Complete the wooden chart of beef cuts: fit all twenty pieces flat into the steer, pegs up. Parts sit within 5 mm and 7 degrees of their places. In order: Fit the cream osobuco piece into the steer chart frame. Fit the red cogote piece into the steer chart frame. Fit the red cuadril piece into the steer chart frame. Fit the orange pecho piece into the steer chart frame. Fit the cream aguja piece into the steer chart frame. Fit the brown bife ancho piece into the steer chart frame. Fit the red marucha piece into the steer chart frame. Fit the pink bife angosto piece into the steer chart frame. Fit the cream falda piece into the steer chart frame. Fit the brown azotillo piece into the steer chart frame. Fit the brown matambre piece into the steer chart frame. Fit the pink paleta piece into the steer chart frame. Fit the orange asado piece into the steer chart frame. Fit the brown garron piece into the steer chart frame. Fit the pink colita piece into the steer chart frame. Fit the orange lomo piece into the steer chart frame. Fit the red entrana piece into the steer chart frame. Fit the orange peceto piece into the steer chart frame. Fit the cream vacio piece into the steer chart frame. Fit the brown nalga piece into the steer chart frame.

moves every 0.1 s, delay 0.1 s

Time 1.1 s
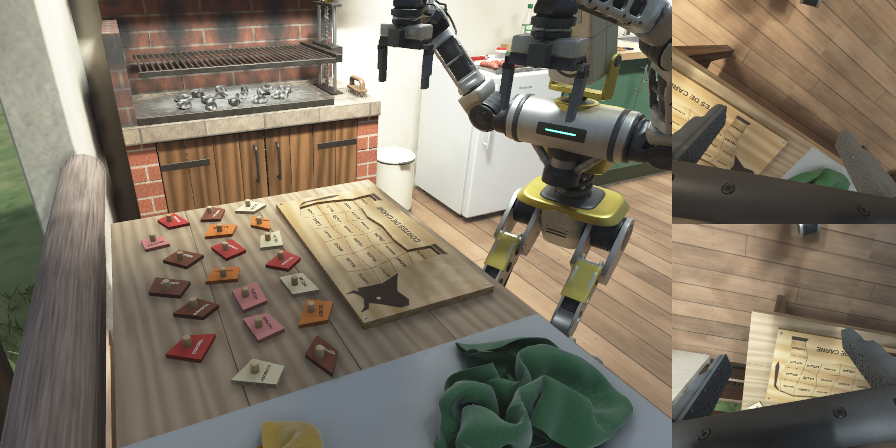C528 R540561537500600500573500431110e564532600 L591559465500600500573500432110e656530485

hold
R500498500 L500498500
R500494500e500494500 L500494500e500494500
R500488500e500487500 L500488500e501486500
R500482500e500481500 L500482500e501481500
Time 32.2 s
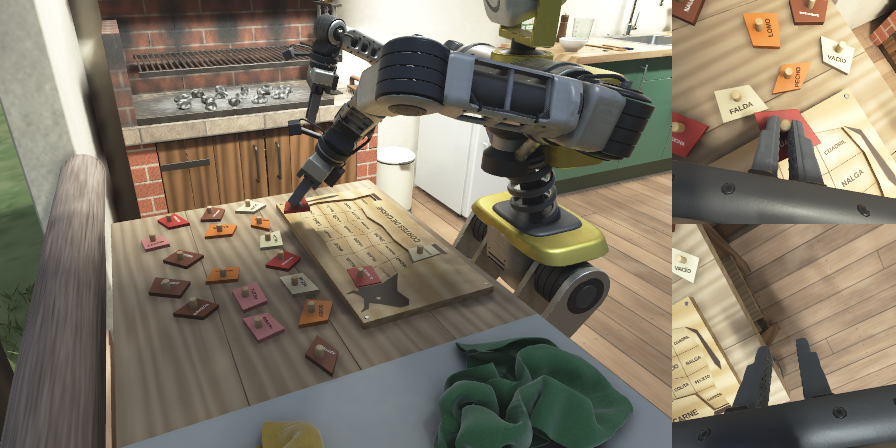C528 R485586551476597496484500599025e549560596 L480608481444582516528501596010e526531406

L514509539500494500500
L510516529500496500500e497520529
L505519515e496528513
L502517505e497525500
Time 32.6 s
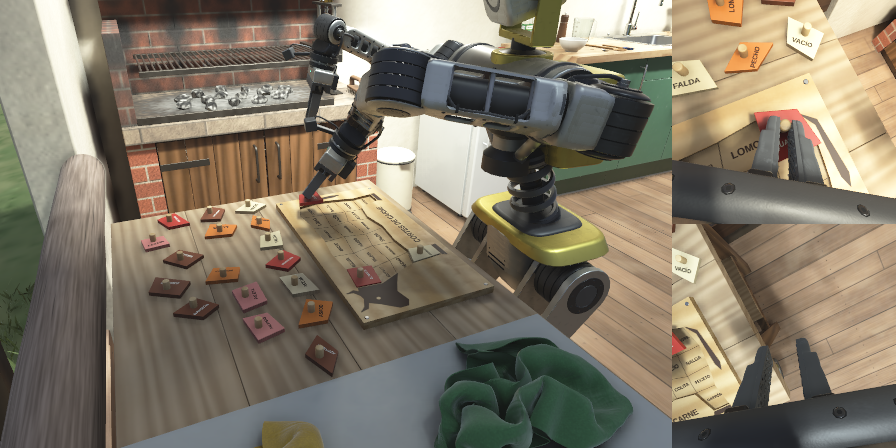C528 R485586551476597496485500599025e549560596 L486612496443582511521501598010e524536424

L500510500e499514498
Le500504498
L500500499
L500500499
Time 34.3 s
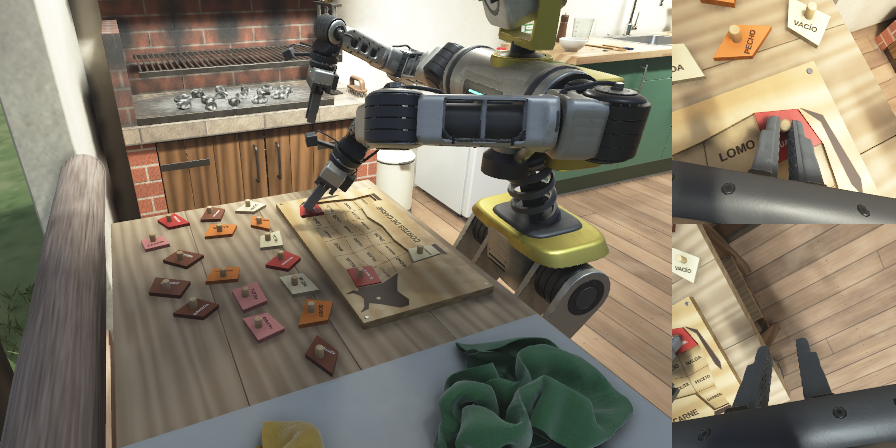C528 R485586551476597496484500599025e549561596 L486619496443582511520501598010e523549423

L499501500500500500515
hold
hold
hold
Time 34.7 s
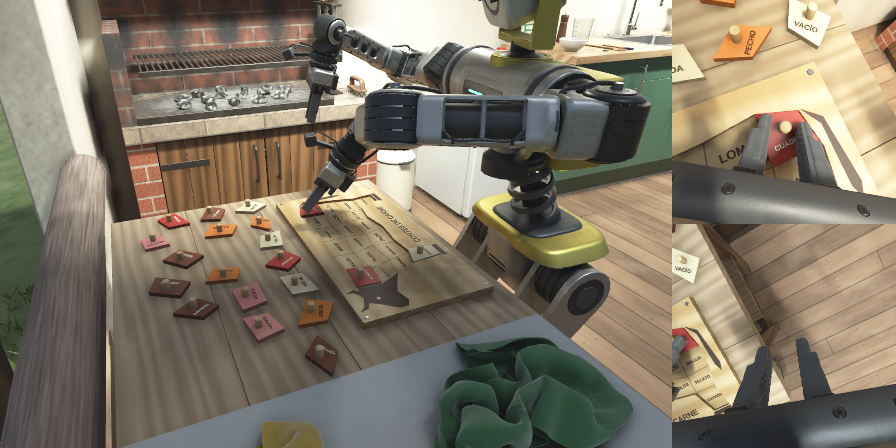C528 R485586551476597496484500599025e549561596 L485620496443582511520501598025e523549423

L500499500
L499492499
L495484497500502499500
L487480491500505498500
L479480484500507497500
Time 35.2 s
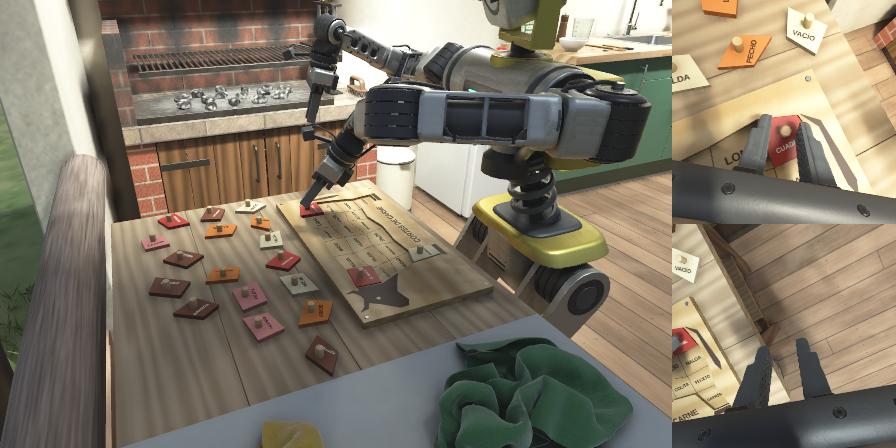C528 R485586551476597496484500599025e549561596 L484615496445582512523501597025e523548422

L472487479499509496500
L469495478498510495500
L471500480499509495500
L476501483499508497500
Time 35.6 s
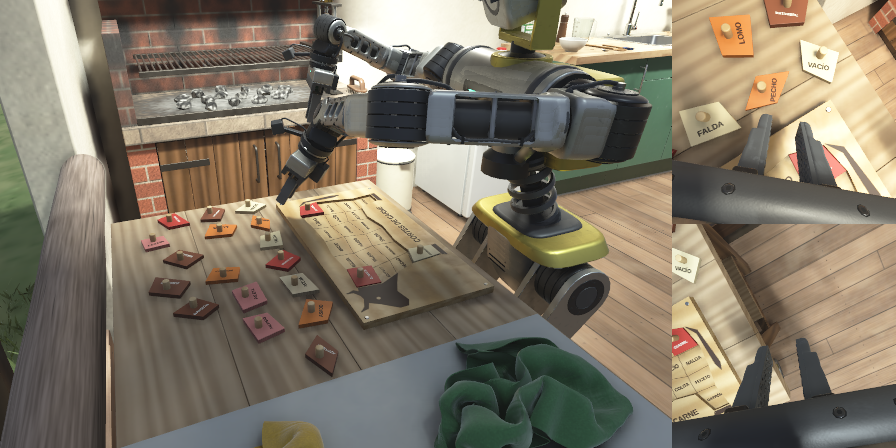C528 R485586551476597496484500599025e549561596 L472610487452586518535500594025e523545412

L483501487499506498500
L488502491499504498500
L494501495
L498500498500501500500
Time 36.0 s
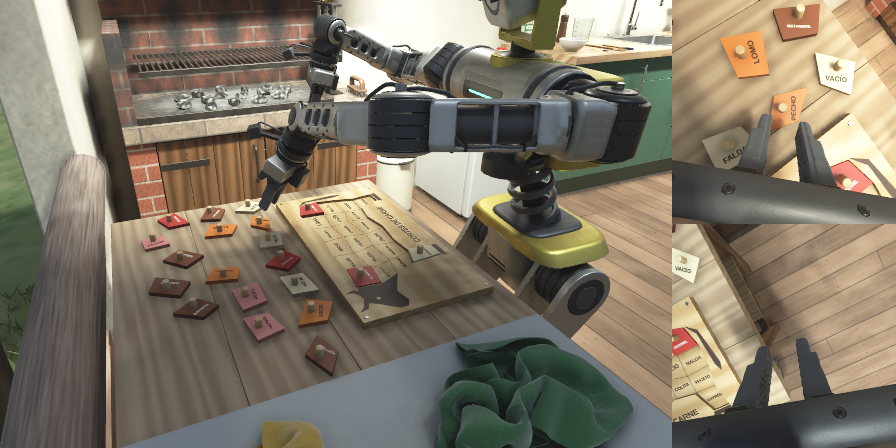C528 R485586551476597496484500599025e549561596 L465611481457588520542500591025e523547409

hold
hold
L496508502
L492516504
